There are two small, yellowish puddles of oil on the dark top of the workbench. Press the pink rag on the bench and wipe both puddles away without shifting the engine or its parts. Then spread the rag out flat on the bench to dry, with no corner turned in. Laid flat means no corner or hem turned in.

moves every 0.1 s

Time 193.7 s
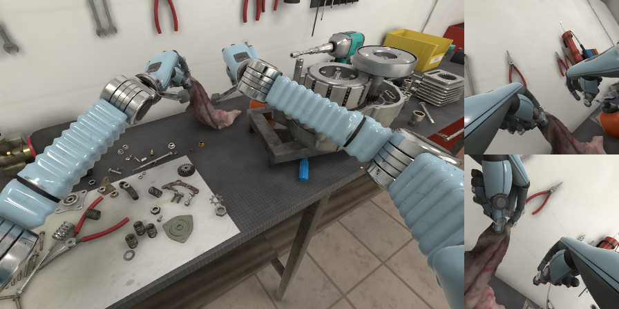C541 R499572415504587550473453584000t517573627i516606628m507569581r491563572l480561563e568566316 L469570403533581548503550414000t517418625i517403628m506442580r491442563l479439552e422571283 E481541

R503491499498497502500t499486501 L501488501499502501500
R506484498496495504500i500509500 L502479503499504500500
R508477497495494507500e516480500 L502471504499506500500
R509472497494493509500t500501500 L502465505498507500500
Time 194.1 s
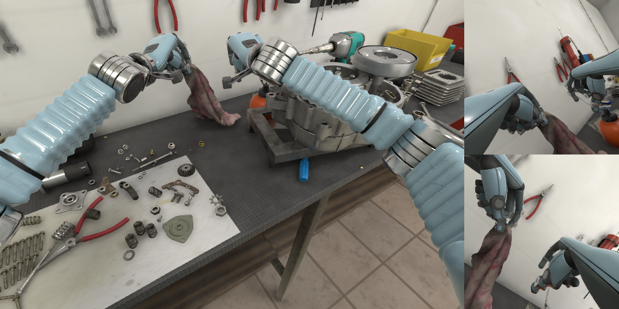C541 R502564414493589544470456585018t515558630i516616628m507569581r491563572l480561563e573560316 L470559405536582544496549413000t517418625i517403628m506442580r491442563l479439552e419562286 E481541

R511470497493492509500t501503499 L502461506498507500500
R512471496493491509500t501503498 L502460505499508501500
R511473495492491510500t500502499 L503462503499508502500
R511479494491491509500t499501499 L502465500499508503500
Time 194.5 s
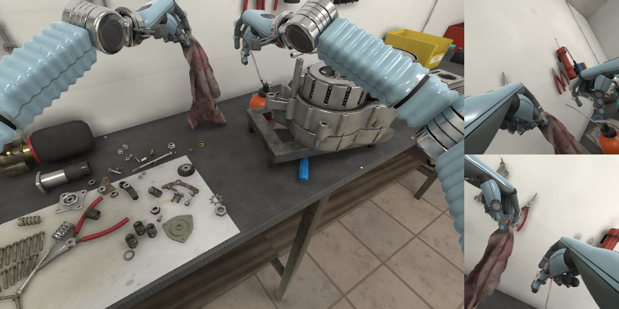C541 R506552412475592531465461585016t517560628i516616628m507570581r491563572l480561563e580551315 L471542406539584538484547413000t517418625i517403628m506442580r491442563l479439552e419545289 E481541

R511482494490491509500t499502499 L502469498499508504500
R511485494490491509500 L502472497499509505500
R511487493489490509500 L503473495499509506500
R510488493489490509500 L503474494499509507500
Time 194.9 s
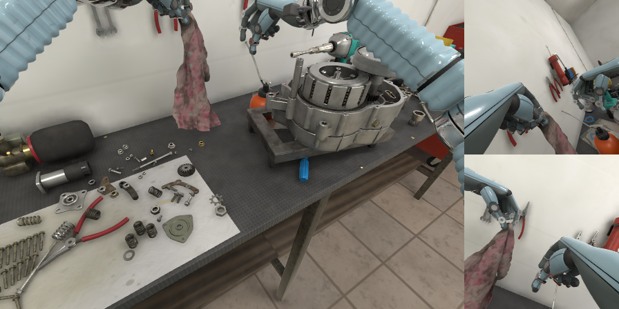C541 R510547409461591515458469585016t517561627i516616628m507570581r491563572l480561563e584545313 L472532405537587532471544415000t517418625i517403628m506442580r491442563l479439552e424534291 E481541

R509489493489491509500 L502475493500509507500
R507493493489492508500 L504477491501509507500
R505496493488492508500 L504480489501509507500
R502499493488492508500 L505482486502509507500
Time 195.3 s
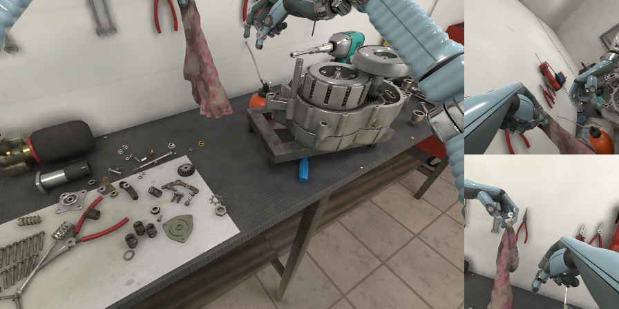C541 R513543405449586493451477584015t517561627i516616628m507570581r491563572l480561563e581544315 L473522401531591528455540421000t517418625i517403628m506442580r491442563l479439552e429525292 E481541

R501501494488493508500 L506484484503509508500
R501503494487493508500 L505485484503510508500
R501503494487493507500 L505484484503510508500
R500502494489494507500 L506487485502509507500
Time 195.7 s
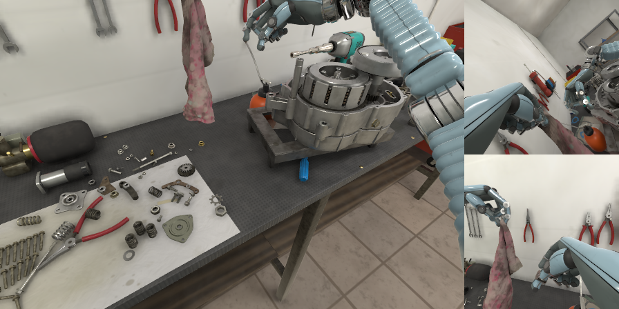C541 R513543401440574469443487581015t517561627i516616628m507570581r491563572l480561563e576544318 L476514393523593529437537432000t518418625i517403628m506442580r491442563l479439552e429520292 E481541

R500502495491495506500 L504489486502507506500
R500502496493496504500 L503492490502505505500
R500502498496497502500 L502494493501504503500
R500500499498498501500
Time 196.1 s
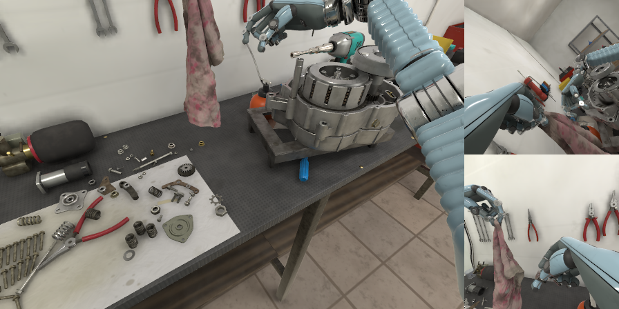C541 R513544399438567459439491579015t517561627i516616628m507570581r491563572l480561563e572543320 L477511390520594529430534438000t518418625i517403628m506442580r491442563l479439552e430517291 E481541

L500499499
R500500499
hold
hold
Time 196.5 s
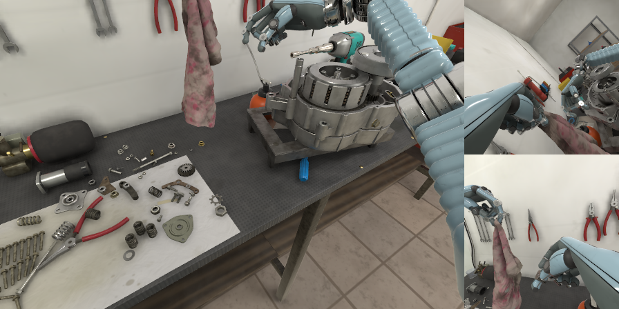C541 R513544399438567459439491578015t517561627i516616628m507570581r491563572l480561563e571543320 L477511390520594529430534437000t518418625i517403628m506442580r491442563l479439552e431517291 E481541

hold
hold
hold
hold
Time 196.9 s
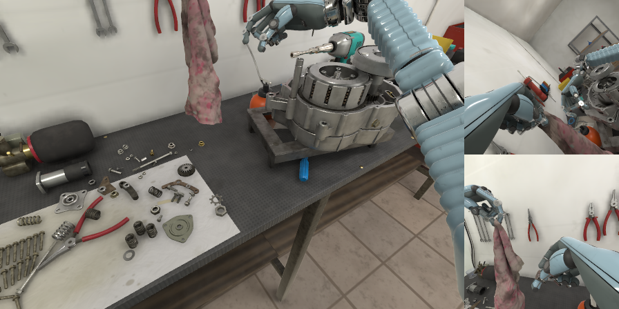C541 R513544399438567459439491578015t517561627i516616628m507570581r491563572l480561563e571543320 L477511390520594529430534437000t518418625i517403628m506442580r491442563l479439552e431517291 E481541

hold
hold
hold
hold
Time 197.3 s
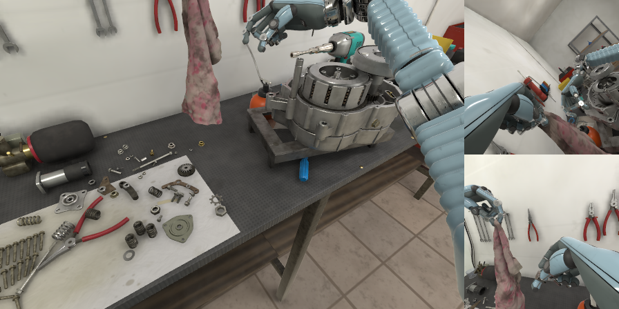C541 R513544399438567459439491578015t517561627i516616628m507570581r491563572l480561563e571543320 L477511390520594529430534437000t518418625i517403628m506442580r491442563l479439552e431517291 E481541

hold
hold
hold
hold
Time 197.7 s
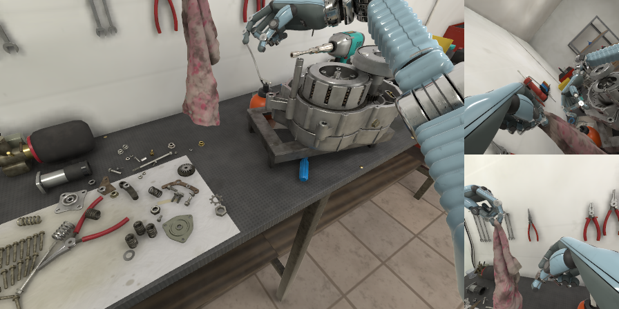C541 R513544399438567459439491578015t517561627i516616628m507570581r491563572l480561563e572543320 L477511390520594529430534437000t518418625i517403628m506442580r491442563l479439552e431517291 E481541

hold
hold
hold
hold
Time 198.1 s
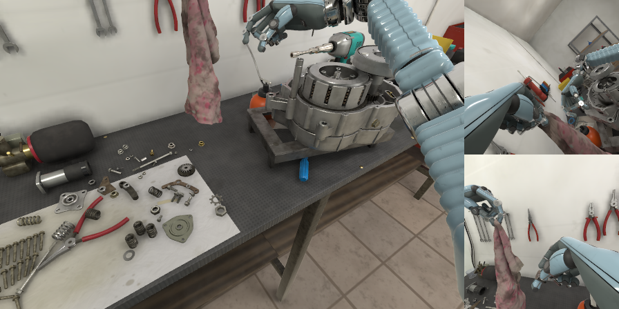C541 R513544399438567459439491578015t517561627i516616628m507570581r491563572l480561563e571543320 L477511390520594529430534437000t518418625i517403628m506442580r491442563l479439552e431517291 E481541

hold
hold
hold
hold
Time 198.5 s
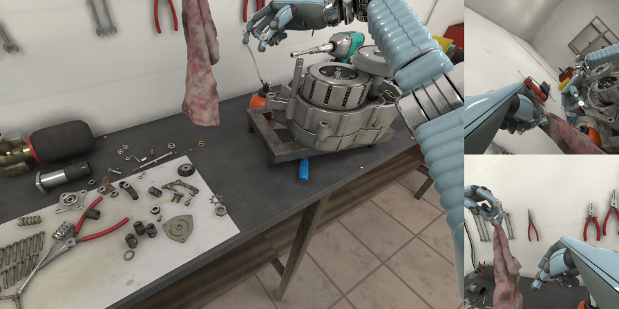C541 R513544399438567459439491578015t517561627i516616628m507570581r491563572l480561563e571543320 L477511390520594529430534437000t518418625i517403628m506442580r491442563l479439552e431517291 E481541

hold
hold
hold
hold
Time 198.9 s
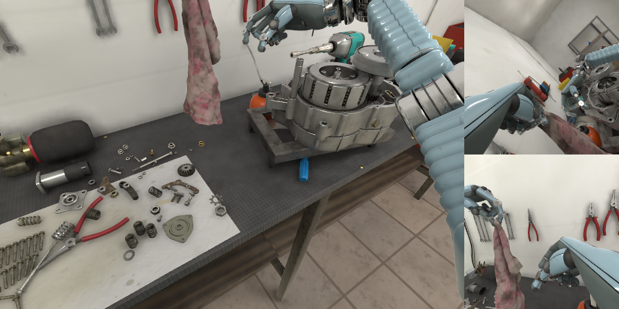C541 R513544399438567459439491578015t517561627i516616628m507570581r491563572l480561563e571543320 L477511390520594529430534437000t518418625i517403628m506442580r491442563l479439552e431517291 E481541

hold
hold
hold
hold
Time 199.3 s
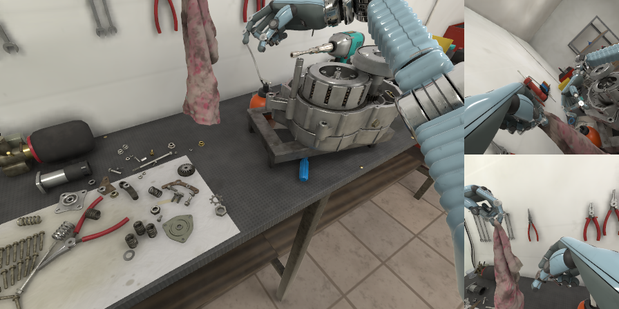C541 R513544399438567459439491578015t517561627i516616628m507570581r491563572l480561563e571543320 L477511390520594529430534437000t518418625i517403628m506442580r491442563l479439552e431517291 E481541

hold
hold
hold
hold
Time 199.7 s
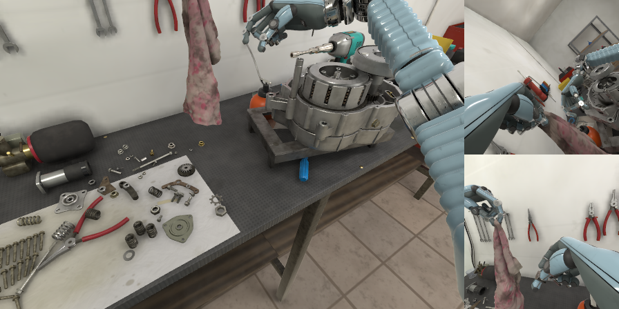C541 R513544399438567459439491578015t517561627i516616628m507570581r491563572l480561563e571543320 L477511390520594529430534437000t518418625i517403628m506442580r491442563l479439552e431517291 E481541

hold
hold
hold
hold
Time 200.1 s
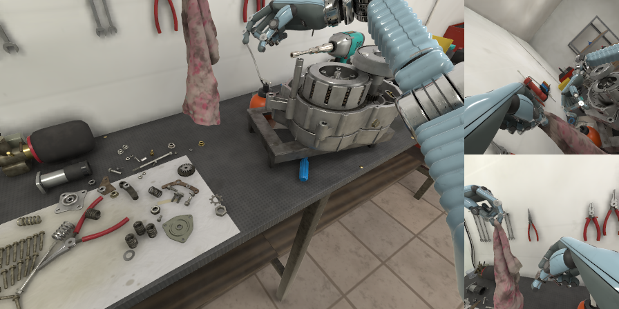C541 R513544399438567459439491578015t517561627i516616628m507570581r491563572l480561563e571543320 L477511390520594529430534437000t518418625i517403628m506442580r491442563l479439552e431517291 E481541

hold
hold
hold
hold
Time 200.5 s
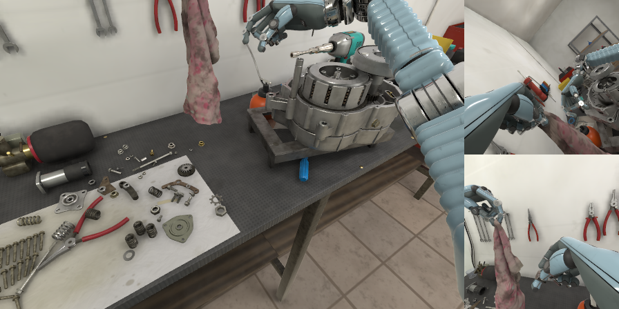C541 R513544399438567459439491578015t517561627i516616628m507570581r491563572l480561563e571543320 L477511390520594529430534437000t518418625i517403628m506442580r491442563l479439552e431517291 E481541

hold
hold
hold
hold
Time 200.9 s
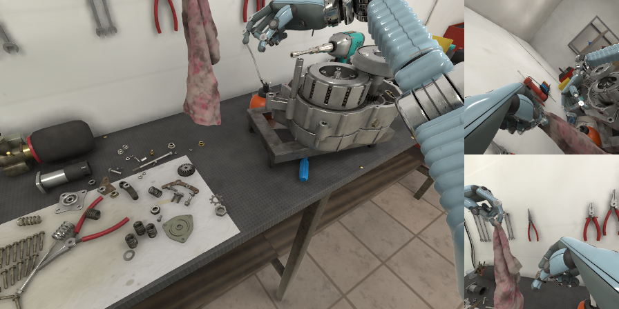C541 R513544399438567459439491578015t517561627i516616628m507570581r491563572l480561563e571543320 L477511390520594529430534437000t518418625i517403628m506442580r491442563l479439552e431517291 E481541

hold
hold
hold
hold
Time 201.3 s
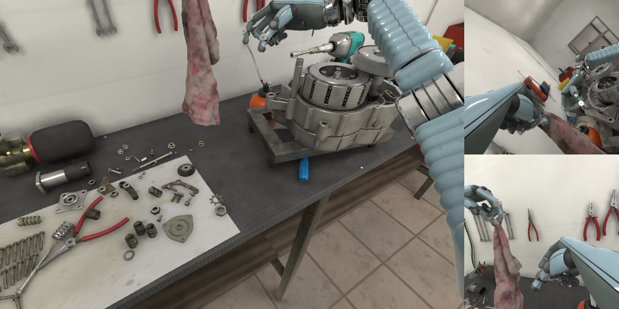C541 R513544399438567459439491578015t517561627i516616628m507570581r491563572l480561563e571543320 L477511390520594529430534437000t518418625i517403628m506442580r491442563l479439552e431517291 E481541

hold
hold
hold
hold
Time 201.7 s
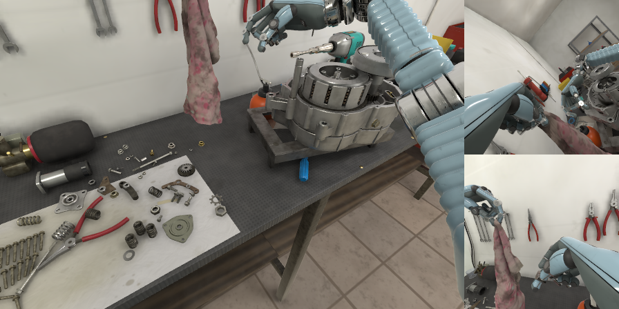C541 R513544399438567459439491578015t517561627i516616628m507570581r491563572l480561563e571543320 L477511390520594529430534437000t518418625i517403628m506442580r491442563l479439552e431517291 E481541

hold
R498500499 L500499497502501501500
R497500498 L500499494503503502500
R495500497499498500500 L499498490505506504500
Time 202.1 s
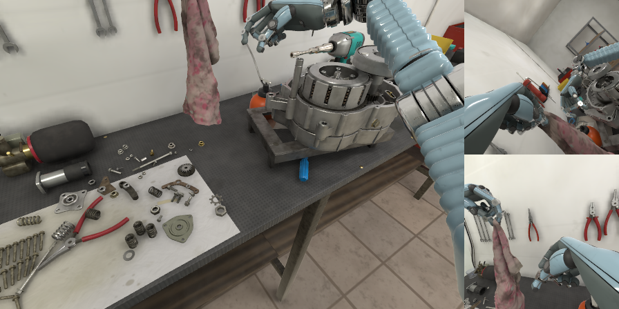C541 R512544399438567459438491578015t517561627i516616628m507570581r491563572l480561563e572543320 L477511388518593532427535441000t518418625i517403628m506442580r491442563l479439552e429518291 E481541

R493499496498497501500 L499498486507508505500e485503495
R491499495498497501500 L499498483509510506500e482507495
R490499494499497501500 L499498481510511507500
R490500494499496501500 L499497481510511507500
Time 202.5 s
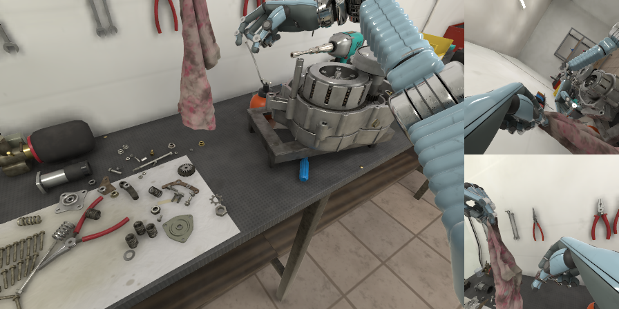C541 R509544397439565454435492576015t517561627i516616628m507570581r491563572l480561563e569543321 L477510382515590541417534455000t518418625i517403628m506442580r491442563l479439552e422521289 E481541

R491500494498496500500 L499498482510511507500
R490499495498496500500 L499498481510512507500
R490500495498497501500 L499498481510511507500
R491500495498497501500 L499498483509510506500
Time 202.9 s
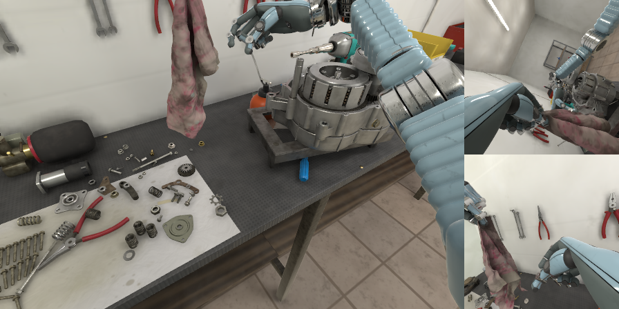C541 R504544394441563449431494572015t517561627i516616628m507570581r491563572l480561563e566543322 L476509375513584553408530475000t518418625i517403628m506442580r491442563l479439552e417524287 E481541

R493500495499497501500 L499498486508509505500
R495499496499498500500 L500499489505507504500
R497500498499499500500 L499499493503504503500
hold
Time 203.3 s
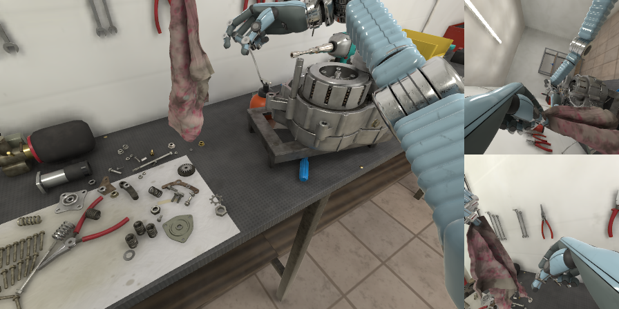C541 R502544393443561446429495570015t517561627i516616628m507570581r491563572l480561563e564542323 L475508370514579560404526488000t518418625i517403628m506442580r491442563l479439552e415525287 E481541

L500500499500501500500
R500499499
hold
hold
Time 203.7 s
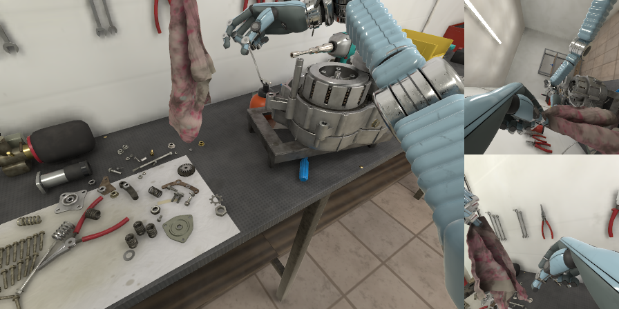C541 R502544393443561446429495570015t517561627i516616628m507570581r491563572l480561563e564542323 L476509370514579559404526489000t518418625i517403628m506442580r491442563l479439552e415525287 E481541

hold
hold
hold
hold
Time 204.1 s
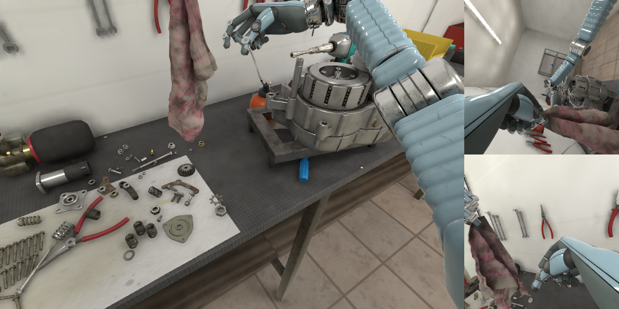C541 R502544393443561446429495570015t517561627i516616628m507570581r491563572l480561563e564542323 L476509370514579559404526489000t518418625i517403628m506442580r491442563l479439552e416525287 E481541

hold
hold
hold
hold
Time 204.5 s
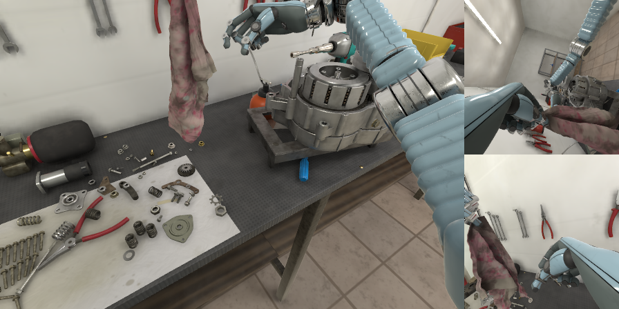C541 R502544393443561446429495570015t517561627i516616628m507570581r491563572l480561563e564542323 L476509370514579559404526489000t518418625i517403628m506442580r491442563l479439552e416525287 E481541

hold
hold
hold
hold
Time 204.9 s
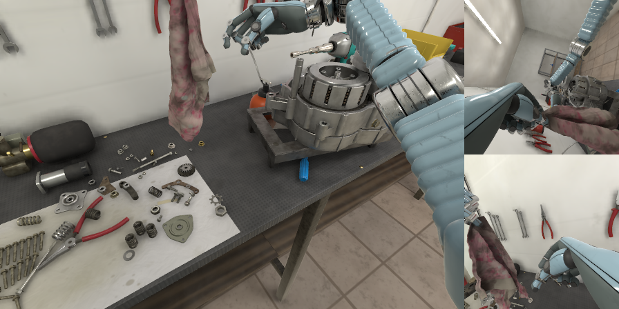C541 R502544393443561446429495570015t517561627i516616628m507570581r491563572l480561563e564542323 L476509370514579559404526489000t518418625i517403628m506442580r491442563l479439552e416525287 E481541

hold
hold
hold
hold
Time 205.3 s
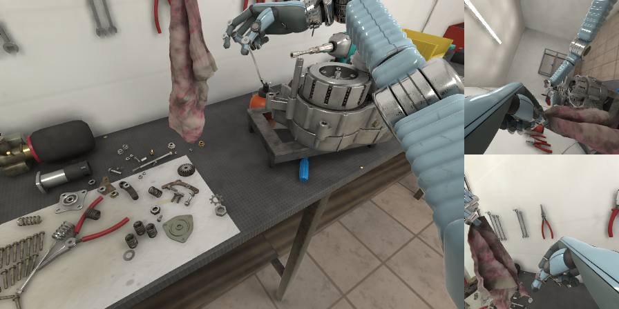C541 R502544393443561446429495570015t517561627i516616628m507570581r491563572l480561563e564542323 L476509370514579559404526489000t518418625i517403628m506442580r491442563l479439552e416525287 E481541

hold
hold
hold
hold
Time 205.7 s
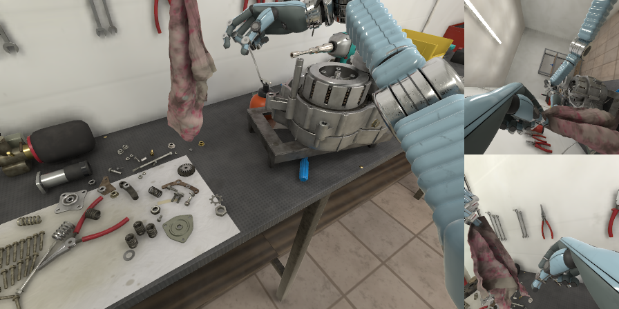C541 R502544393443561446429495570015t517561627i516616628m507570581r491563572l480561563e564542323 L476509370514579559404526489000t518418625i517403628m506442580r491442563l479439552e416525287 E481541

hold
hold
hold
hold
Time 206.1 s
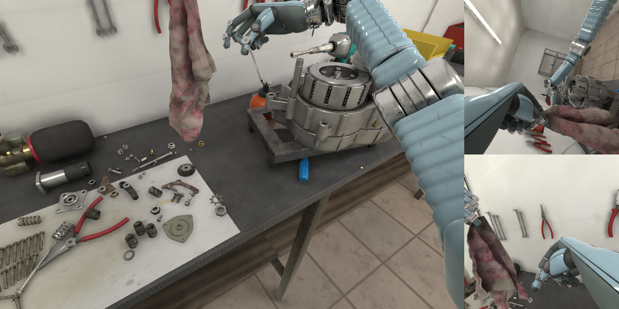C541 R502544393443561446429495570015t517561627i516616628m507570581r491563572l480561563e564542323 L476509370514579559404526489000t518418625i517403628m506442580r491442563l479439552e416525287 E481541

hold
hold
hold
hold
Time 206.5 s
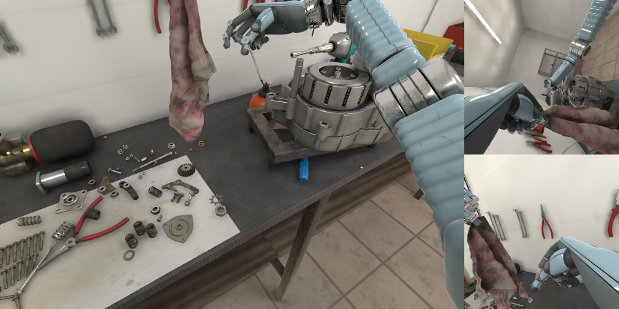C541 R502544393443561446429495570015t517561627i516616628m507570581r491563572l480561563e564542323 L476509370514579559404526489000t518418625i517403628m506442580r491442563l479439552e416525287 E481541

hold
hold
hold
hold
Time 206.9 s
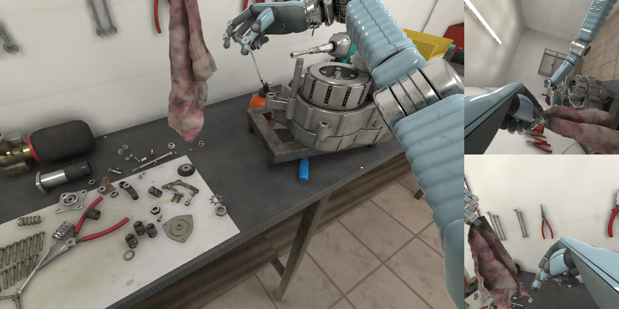C541 R502544393443561446429495570015t517561627i516616628m507570581r491563572l480561563e564542323 L476509370514579559404526489000t518418625i517403628m506442580r491442563l479439552e416525287 E481541

hold
R500499496500502500500
R500499490499504500500t499502500i500497500m500498499r500500498l500500499e523512491
R501499482498508501500t500504500m500499500r500500499l501500500e538517483
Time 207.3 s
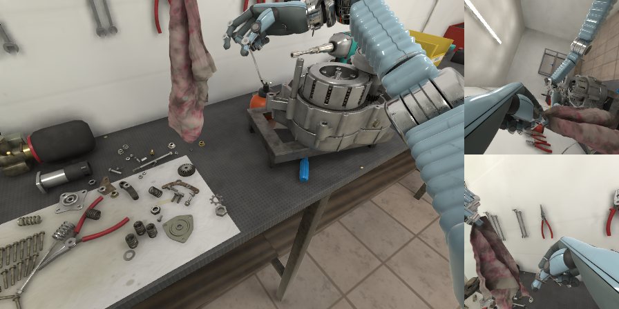C541 R502544390440561448432496573014t517562627i516615628m506570581r491563572l479561562e569545321 L476509370515579559404526489000t518418625i517403628m506442580r491442563l479439552e416525287 E481541

R501498475498511501500t499502500m500498499r500500498l500500499
R500497468498513501500t500503500m501499501r499500500l501500501
R498498466497514502500t499501500i500498500m501499499r499500499l501500500
R494499468497513502500t499502499i500499500m500499501r500500501l501500501
